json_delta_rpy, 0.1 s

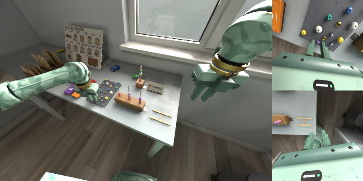R 440 -188 212, 0 1 -100, 0 -100 -1, 26. L 494 313 29, 0 0 -100, 0 -100 0, 21. Base. Camera 206 11 475, 66 9 -74, 14 -99 0

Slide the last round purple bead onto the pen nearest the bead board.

{"left": {"position": {"x": 0.2, "y": -0.4, "z": -1.7}}}
